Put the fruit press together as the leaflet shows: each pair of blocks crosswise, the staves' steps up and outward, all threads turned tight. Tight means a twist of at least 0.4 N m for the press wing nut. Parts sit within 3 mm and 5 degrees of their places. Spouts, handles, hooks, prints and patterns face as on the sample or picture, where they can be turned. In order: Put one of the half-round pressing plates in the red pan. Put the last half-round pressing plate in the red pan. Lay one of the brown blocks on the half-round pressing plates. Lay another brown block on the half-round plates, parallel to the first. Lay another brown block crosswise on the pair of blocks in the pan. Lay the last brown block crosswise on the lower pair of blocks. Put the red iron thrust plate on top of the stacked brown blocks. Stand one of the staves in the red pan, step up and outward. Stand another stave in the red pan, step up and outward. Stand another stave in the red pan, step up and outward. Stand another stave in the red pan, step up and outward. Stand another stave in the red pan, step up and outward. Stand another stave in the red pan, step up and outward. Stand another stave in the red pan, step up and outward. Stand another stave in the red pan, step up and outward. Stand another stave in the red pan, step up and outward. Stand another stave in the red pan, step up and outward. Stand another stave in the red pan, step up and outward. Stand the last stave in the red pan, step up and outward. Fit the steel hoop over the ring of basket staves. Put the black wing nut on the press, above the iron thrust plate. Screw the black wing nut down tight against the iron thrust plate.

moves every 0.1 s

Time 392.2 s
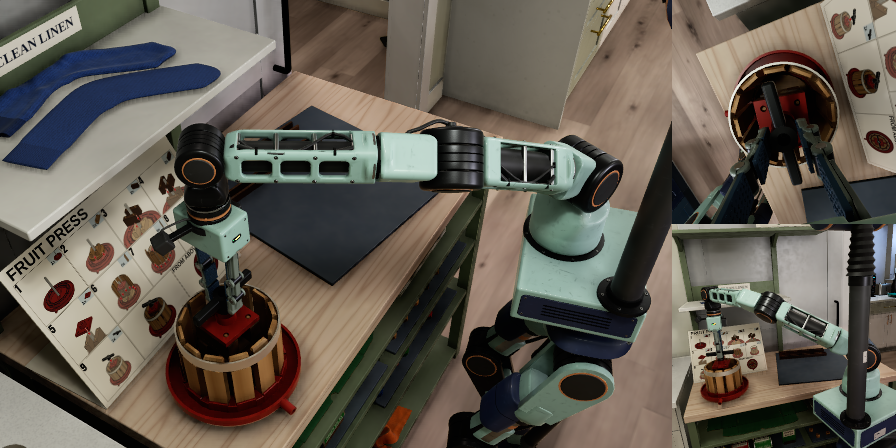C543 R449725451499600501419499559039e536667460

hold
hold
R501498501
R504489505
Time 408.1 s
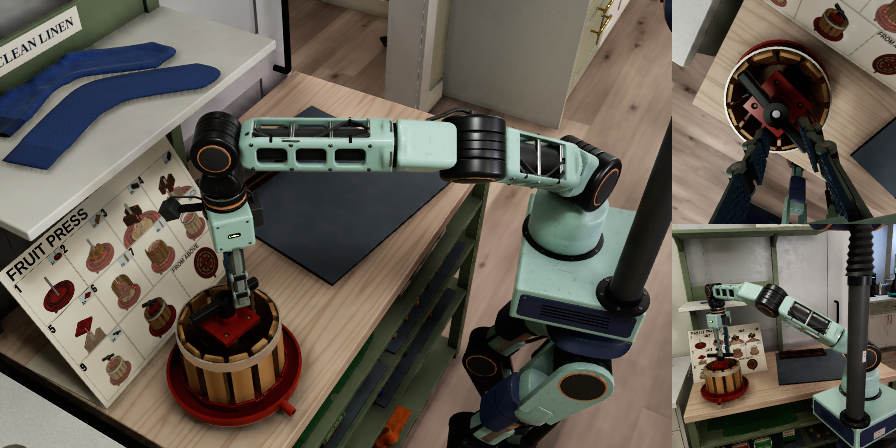C543 R456721454499600500468499595040e543660457

R523485509499487501500
R522485510499484501500
R519484510500483500500
R519481507501483500500
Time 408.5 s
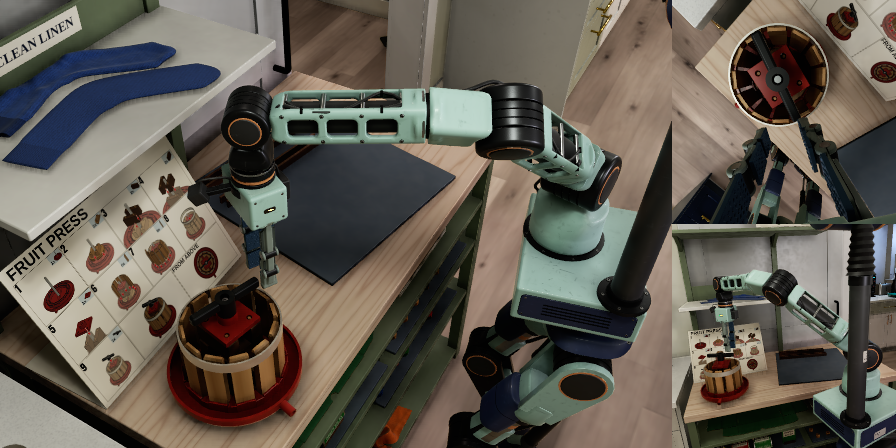C543 R465714458498600499446500584040e554649457

R519479505501483500500e517485503
R518478504501483499500
R517478502501484499521
R514480501501486499500
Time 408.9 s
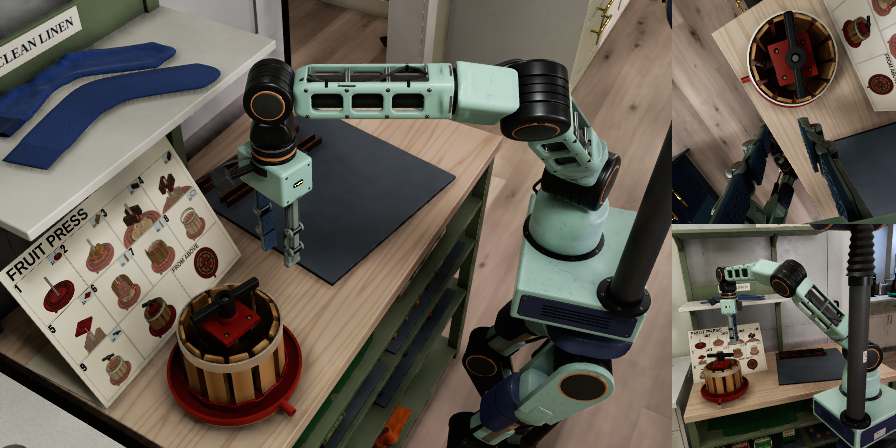C543 R473704459498600500427499568044e561642460

R511485501500489500500
R505493501
R502497500500499499500
hold
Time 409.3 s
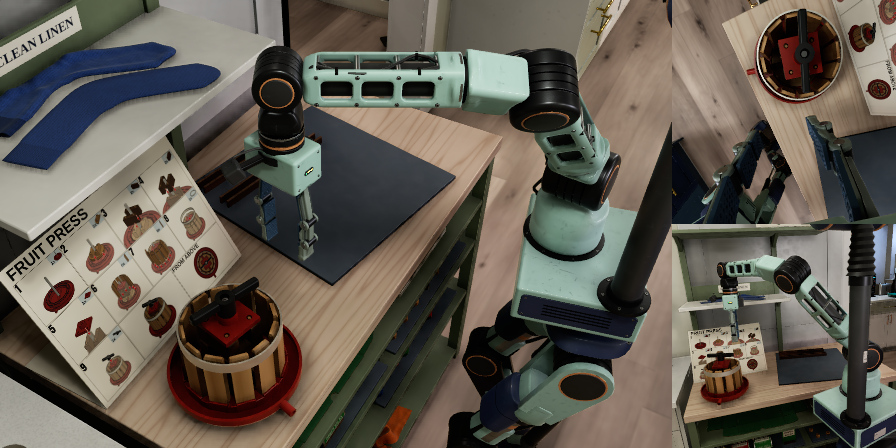C543 R475701459499600500422499563061e564639461

hold
hold
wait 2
R499512493500499500500
R499525485500498500500
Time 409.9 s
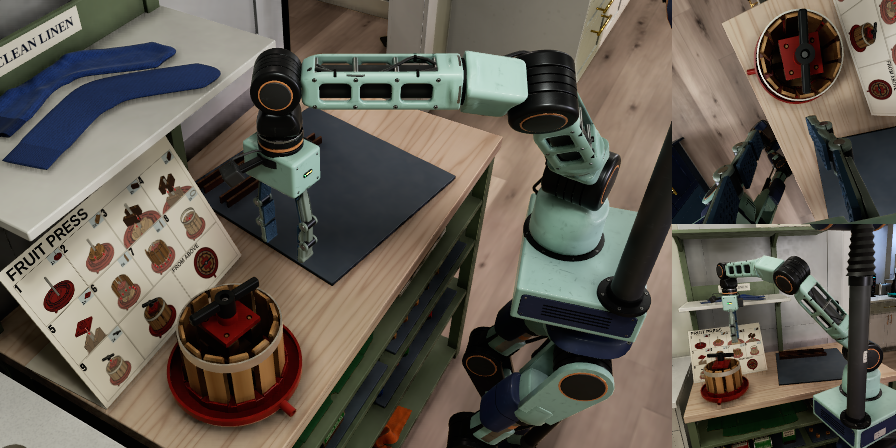C543 R475703458499600500422499563061e563640461

R499535477500498500500
R499540473500498501460
R499542473500497501460
R499542473500497500460
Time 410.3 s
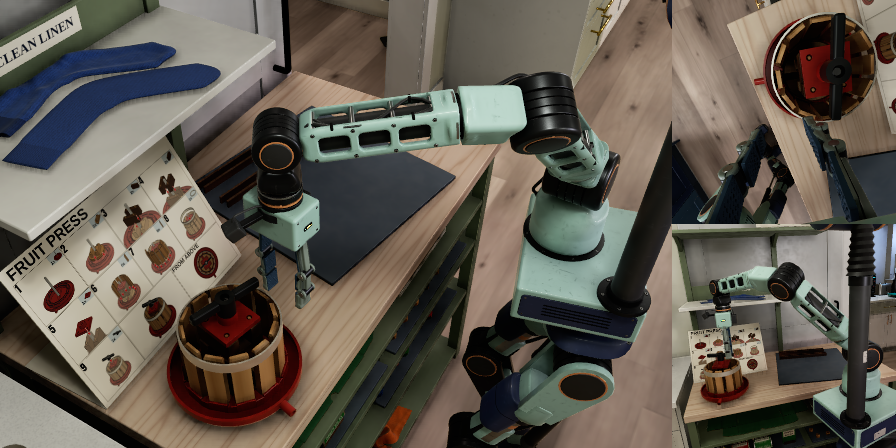C543 R475718449499600500420499560053e563645454

R498542474500498500460e495519481
R498541475500498500466
R497535480500498501500
R496527487499498501500
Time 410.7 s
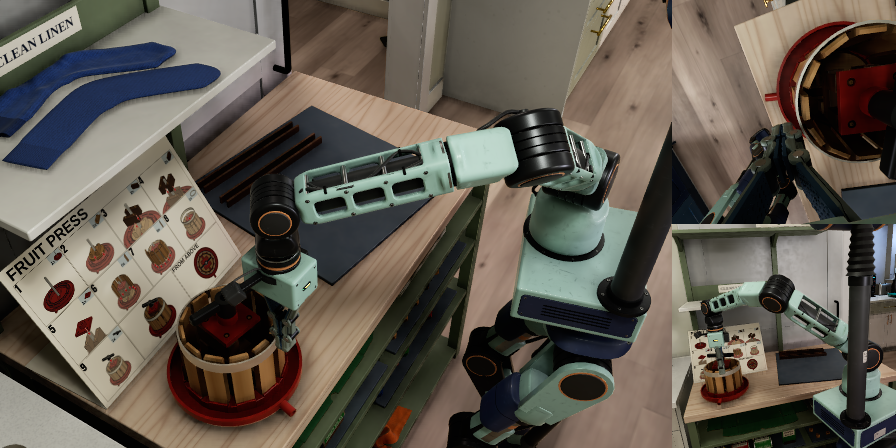C543 R473738437499600501418499557000e560653447

R498515494
R499505498
R500500499500500500500
R500499500
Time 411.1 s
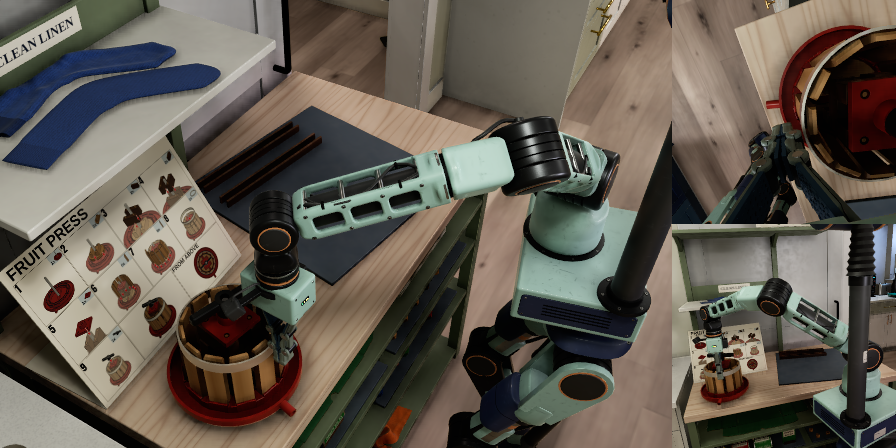C543 R472742435498600500417499556000e559655446

hold
hold
hold
R498500501
R497500502
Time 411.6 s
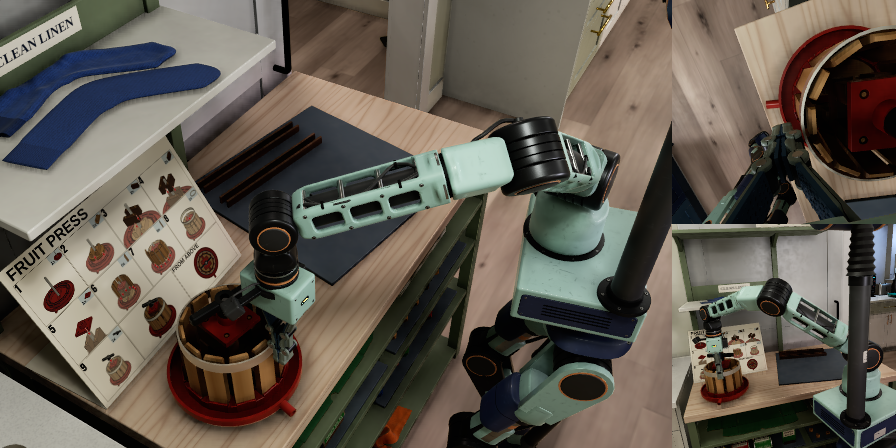C543 R472741435498600500417499556000e559655446

R496500503
R496500503
R496500502
R497500502
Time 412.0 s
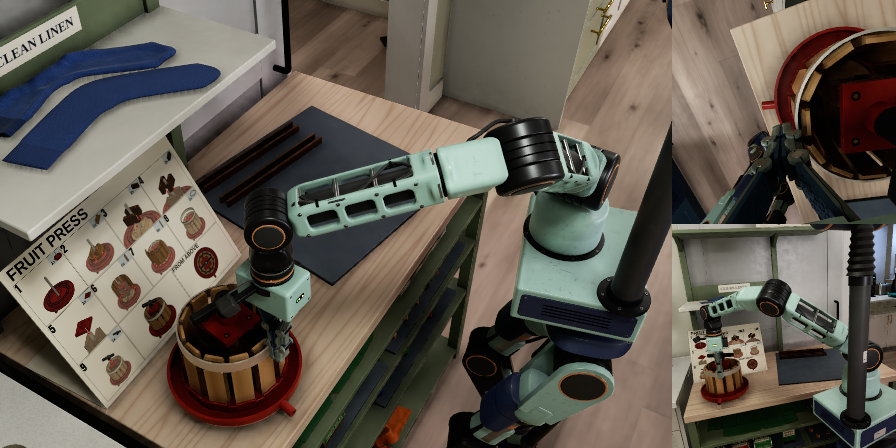C543 R471741436499600500417499556000e557655447

R500500500
R504500497
R506500496
R505500497
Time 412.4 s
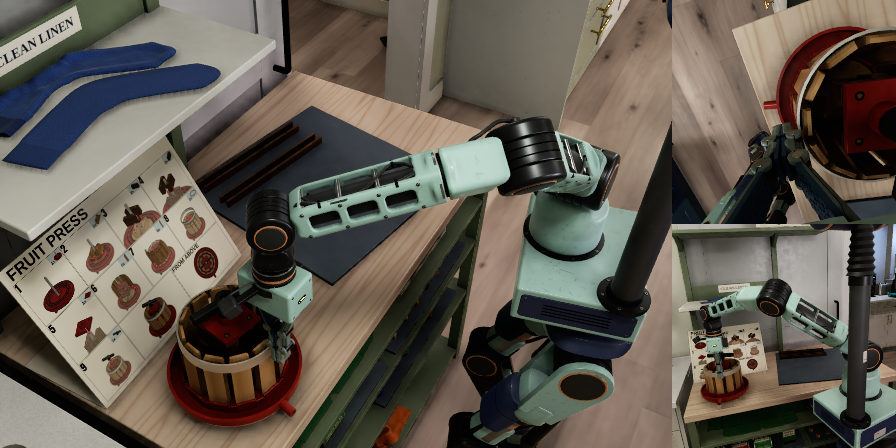C543 R472742436499600500417499556000e558655446

R503500498
hold
hold
hold
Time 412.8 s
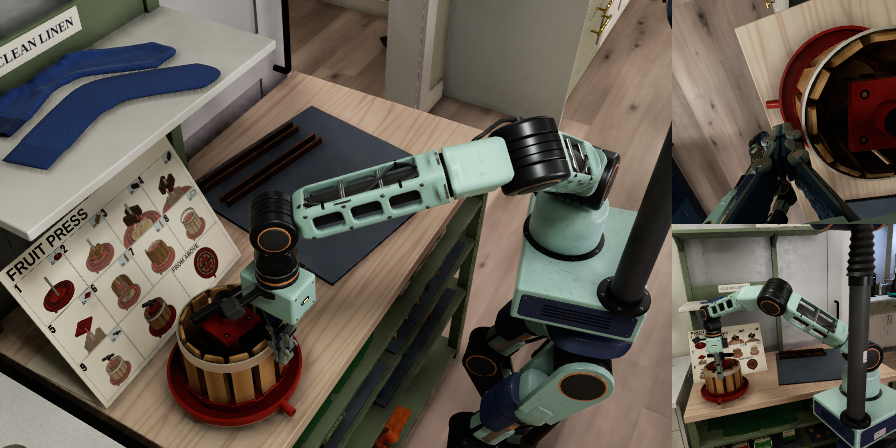C543 R472741435498600500417499556000e559654446

R502487507500495500500
R505473515500489500500
R504463523500485500500
R501460528500483500540
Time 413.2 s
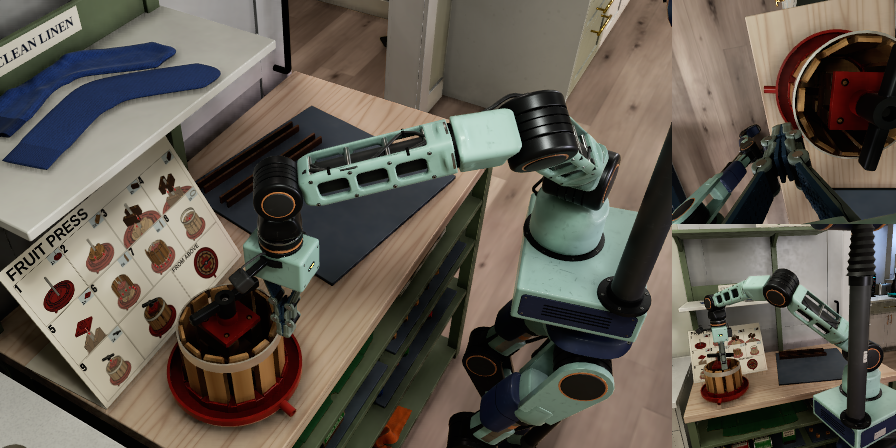C543 R474731441498600500410499544000e561648451

R499459530500482499540e502482520
R499458531500482499540e501485520
R499459531501482500540
R500460530501482500540
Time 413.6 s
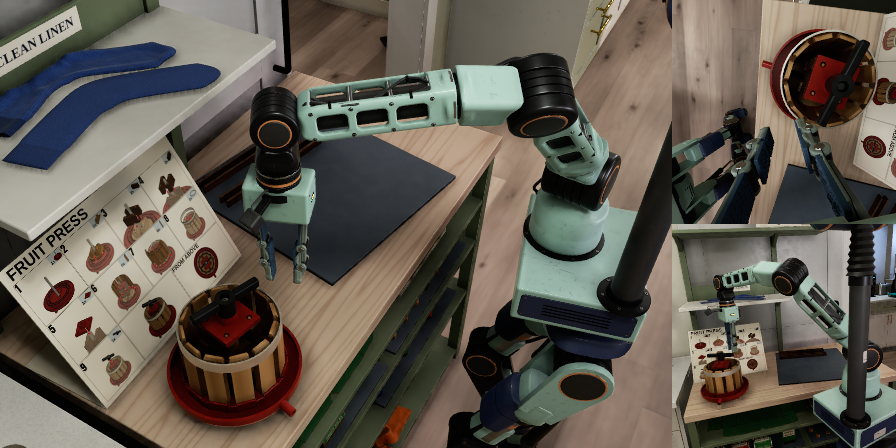C543 R474713454499600500402499517032e563640460

R500465525500485499528
R500473519500488499500
R500486510
hold
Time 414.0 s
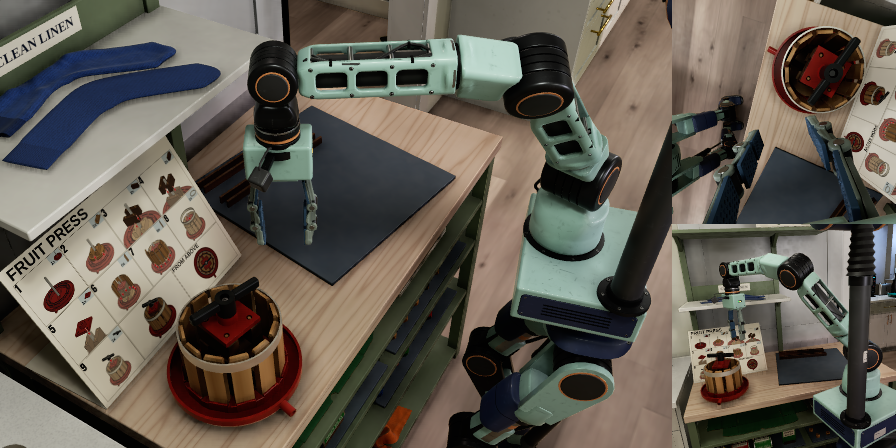C543 R474701463499600500400499500060e562637467

R500500500500500500500
hold
R500500500
hold
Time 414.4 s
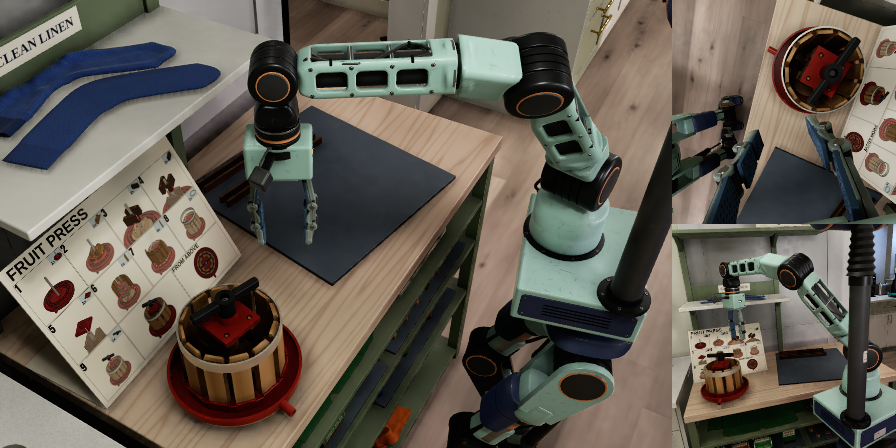C543 R474701463499600500400499500060e562637467

hold
hold
hold
hold
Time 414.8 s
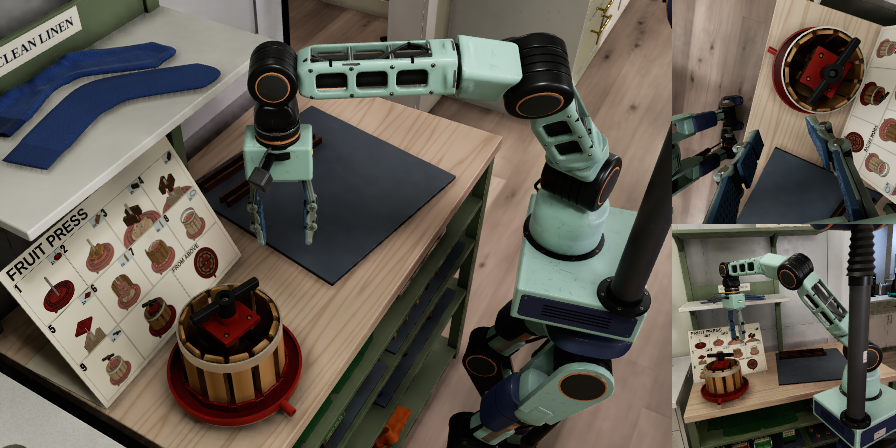C543 R474701463499600500400499500060e562637467

hold
hold
hold
hold
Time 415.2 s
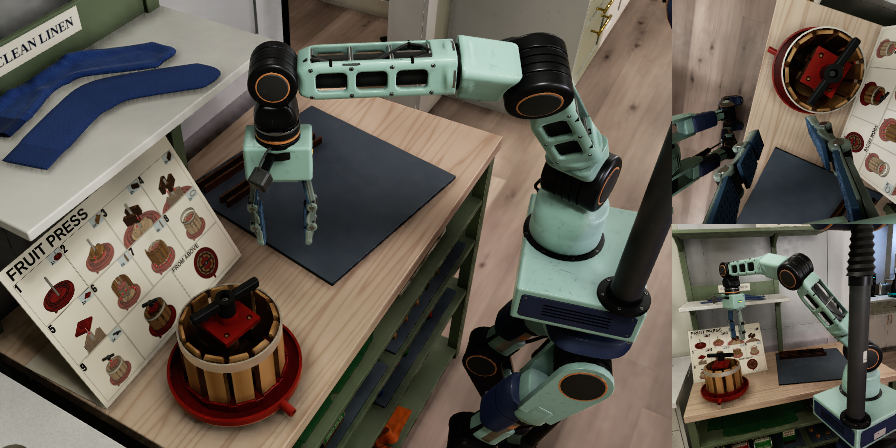C543 R474701463499600500400499500060e562637467

done
